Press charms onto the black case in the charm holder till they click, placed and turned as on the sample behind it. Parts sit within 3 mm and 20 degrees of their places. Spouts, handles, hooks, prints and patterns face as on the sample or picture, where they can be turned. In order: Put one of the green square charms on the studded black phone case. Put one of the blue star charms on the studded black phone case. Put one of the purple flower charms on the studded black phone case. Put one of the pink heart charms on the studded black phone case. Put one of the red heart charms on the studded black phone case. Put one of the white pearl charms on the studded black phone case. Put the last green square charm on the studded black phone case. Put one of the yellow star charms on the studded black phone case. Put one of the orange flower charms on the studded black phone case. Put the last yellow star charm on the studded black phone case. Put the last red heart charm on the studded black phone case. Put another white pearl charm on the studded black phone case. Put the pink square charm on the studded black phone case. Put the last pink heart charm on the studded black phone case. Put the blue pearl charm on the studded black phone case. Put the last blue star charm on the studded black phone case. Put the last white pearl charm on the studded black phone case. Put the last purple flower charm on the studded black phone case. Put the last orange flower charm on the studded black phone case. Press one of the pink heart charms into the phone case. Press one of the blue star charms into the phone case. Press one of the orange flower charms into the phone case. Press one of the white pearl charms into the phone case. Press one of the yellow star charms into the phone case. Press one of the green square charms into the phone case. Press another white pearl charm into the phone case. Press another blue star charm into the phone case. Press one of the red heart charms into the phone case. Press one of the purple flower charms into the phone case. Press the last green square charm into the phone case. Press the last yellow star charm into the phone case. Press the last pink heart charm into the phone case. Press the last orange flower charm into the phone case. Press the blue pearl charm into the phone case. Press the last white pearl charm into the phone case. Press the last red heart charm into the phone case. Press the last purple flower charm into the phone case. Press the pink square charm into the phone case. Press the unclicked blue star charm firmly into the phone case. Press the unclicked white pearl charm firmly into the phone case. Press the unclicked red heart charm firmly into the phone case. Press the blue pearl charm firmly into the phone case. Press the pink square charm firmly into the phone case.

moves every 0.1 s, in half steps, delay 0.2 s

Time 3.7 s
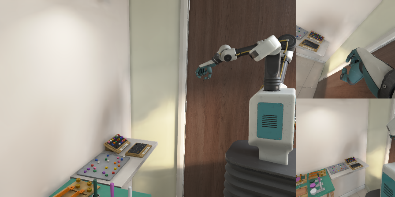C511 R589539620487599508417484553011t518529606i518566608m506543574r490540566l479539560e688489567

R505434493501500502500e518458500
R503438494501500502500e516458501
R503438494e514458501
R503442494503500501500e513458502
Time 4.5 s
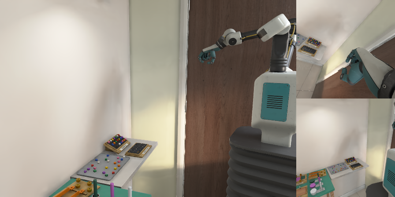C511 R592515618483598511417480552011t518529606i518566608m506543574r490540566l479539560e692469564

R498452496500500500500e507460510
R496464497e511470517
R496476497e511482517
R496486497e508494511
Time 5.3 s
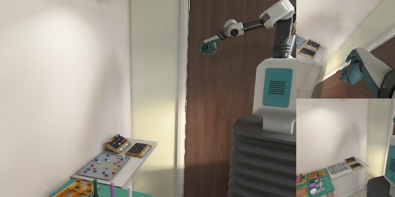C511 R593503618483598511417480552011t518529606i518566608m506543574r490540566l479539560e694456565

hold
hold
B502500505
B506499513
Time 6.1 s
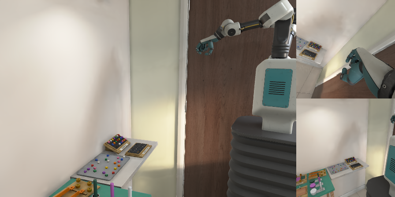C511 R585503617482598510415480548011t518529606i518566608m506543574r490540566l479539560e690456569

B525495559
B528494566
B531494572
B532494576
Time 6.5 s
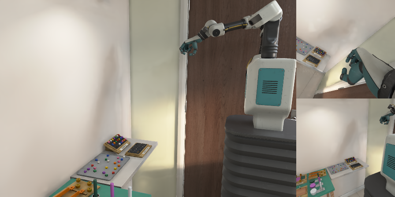C511 R558503615481598507408480534011t518529606i518566608m506543574r490540566l479539560e671455582

B533494579
B534494581
B535493582
R495496496 B534493579
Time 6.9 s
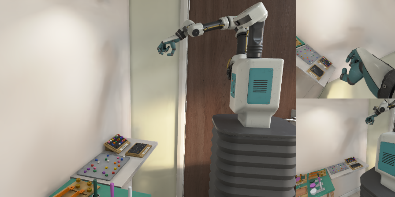C511 R522503602480598502403480512011t518529606i518566608m506543574r490540566l479539560e640455596

B533494577
B531494574
B529494568
B526495562
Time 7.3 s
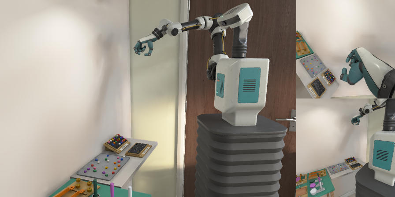C511 R488503582480598498403480489011t518529606i518566608m506543574r490540566l479539560e604455603

B523496555
B519496546
B516496537
B511497527
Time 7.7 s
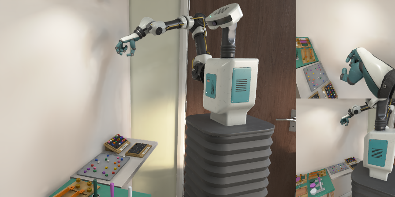C511 R466503561481598494406480471011t518529606i518566608m506543574r490540566l479539560e576455603

B507498517
hold
hold
hold
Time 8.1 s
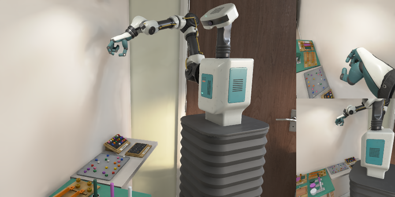C511 R459503551482598493409480465011t518529606i518566608m506543574r490540566l479539560e563455601

hold
hold
hold
hold
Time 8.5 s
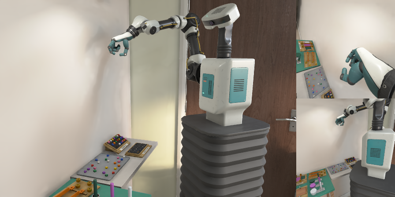C511 R460503552481598493409480465011t518529606i518566608m506543574r490540566l479539560e563455601

hold
R500498496
R500500496500498500500
R496504497500496500500
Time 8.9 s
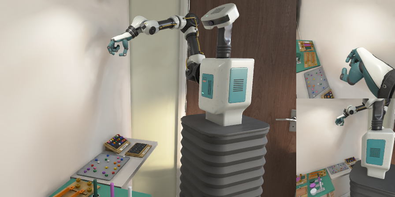C511 R460503552481598493409480465011t518529606i518566608m506543574r490540566l479539560e562456601

R495506498498494501500
R492508497498494501500
R492512497498494501500
R491514496498492501500
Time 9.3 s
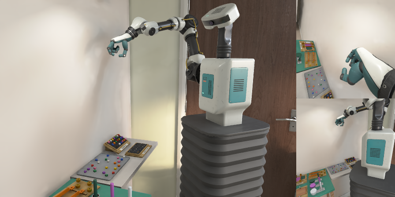C511 R459504552481598491410479462011t518529606i518566608m506543574r490540566l479539560e561457604

R491516496498492501500
R490516494498490501500
R488520495496490502500
R487522493495488503500
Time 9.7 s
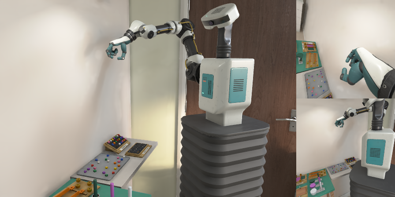C511 R457508552481598489412478458011t518529606i518566608m506543574r490540566l479539560e557462609

R487524493495488503500
R486526491495488503500
R487528489494488505500
R486530487494486505500
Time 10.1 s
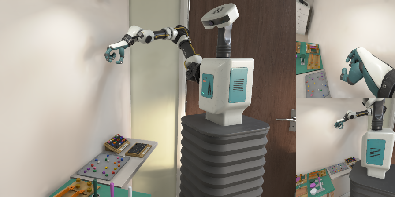C511 R454513551481597484416475451011t518529606i518566608m506543574r490540566l479539560e551470617

R485530485494486505500
R484532483492486506500
R487532480490486507500
R487534480489488508500
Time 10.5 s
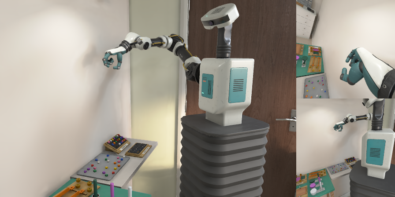C511 R451520549479595478422470445011t518529606i518566608m506543574r490540566l479539560e544483624

R488532477489488510500
R489532474489488510500
R490532472489488510500
R490532469488490511500
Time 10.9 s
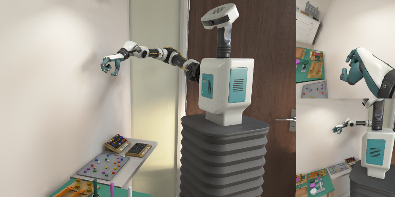C511 R449527545476592468430461440011t518529606i518566608m506543574r490540566l479539560e536502629

R491532466488492511500
R490536469487494509500e477614490
R491538471488496511500e477624483
R490544472489498510500e482628475
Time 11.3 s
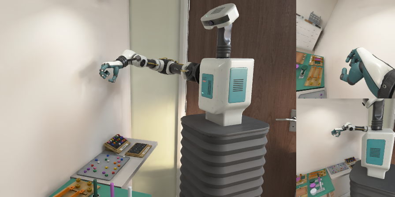C511 R447535539472587459437451440011t518529606i518566608m506543574r490540566l479539560e531520630

R490554476493500508500
R492560480496504505500
R493574483498506501500
R494582489502510499500
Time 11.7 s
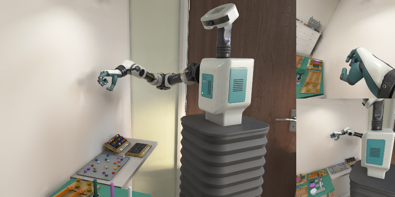C511 R444545535467582453441443443011t518529606i518566608m506543574r490540566l479539560e527545626

R495588496505514497500
R503594501508516494500
R506598503509516491500
R512598505509518491500
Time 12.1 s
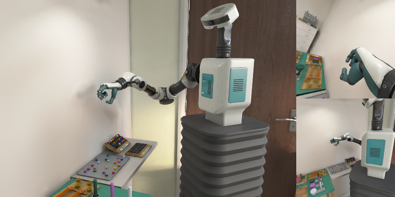C511 R443565534464583458435445447011t518529606i518566608m506543574r490540566l479539560e532572614

R517598507511520490500
R524596508511520487500
R530590509511518487500
R532586510510518485500
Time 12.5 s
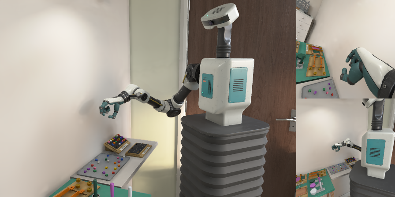C511 R446584536465588467426453453011t518529606i518566608m506543574r490540566l479539560e539585606

R537582510510518485500
R539578509510518485500
R543572509512518485500
R545566508512516485500
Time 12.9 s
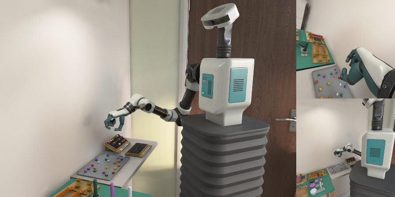C511 R453602539471593477416464460011t518529606i518566608m506543574r490540566l479539560e551596595

R544560506510516485500
R544554506510514484500
R544550506508514485500
R542542507509512486500
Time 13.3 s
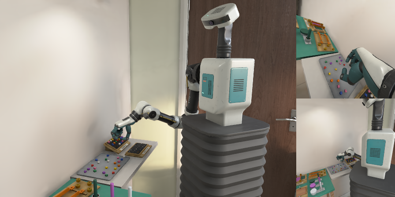C511 R463617541479597487408476468011t518529606i518566608m506543574r490540566l479539560e563603584

R541538505509512486500
R538532503507510487500
R535528502506508490500
R530524502506506490500
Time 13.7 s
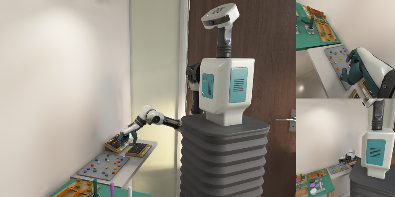C511 R472626543488599494404487476011t518529606i518566608m506543574r490540566l479539560e572605576

R525518500504506491500
R519512501503506494500
R513508500503504496500
R508504498503502496500
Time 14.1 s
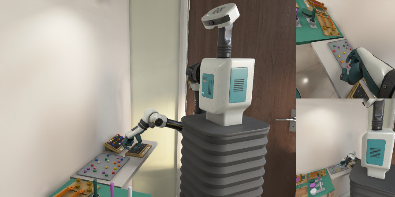C511 R478631544494600498402494480011t518529606i518566608m506543574r490540566l479539560e578606570

R505502497
hold
R499498498
hold
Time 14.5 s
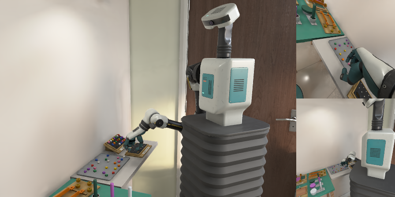C511 R480632545496600499402496481011t518529606i518566608m506543574r490540566l479539560e580606568

hold
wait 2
R500496496
R499496494
R500496496
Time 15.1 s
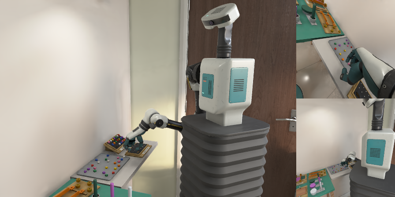C511 R480632545496600499402496481011t518529606i518566608m506543574r490540566l479539560e580606569

hold
hold
hold
R492498502
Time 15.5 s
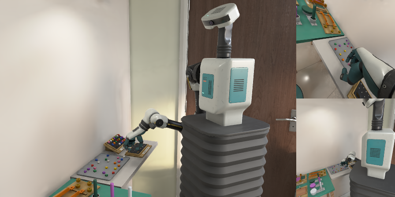C511 R480632544496600499402496481011t518529606i518566608m506543574r490540566l479539560e579606568

R483498507
R465504514
R449514523500502500500
R433524531
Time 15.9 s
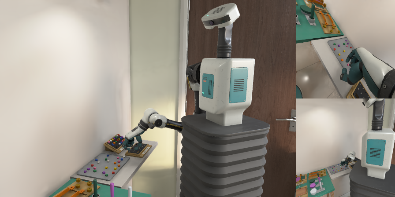C511 R478632545496600499402496481011t518529606i518566608m506543574r490540566l479539560e578606570

R422532536
R411534542501502502500
R409534546
R414534543
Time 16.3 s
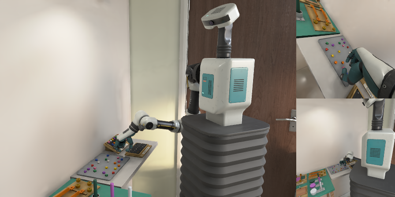C511 R463638553497600499402497482011t518529606i518566608m506543574r490540566l479539560e566604580

R420534537500502500500
R433534531
R446532526501502502500
R462530518
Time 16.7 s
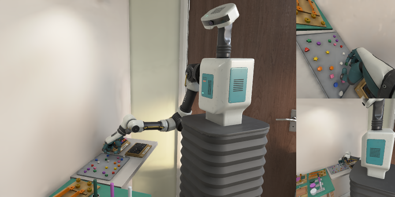C511 R446645561497600499401497483011t518529606i518566608m506543574r490540566l479539560e551601584

R474524511
R485516506
R493510504
hold
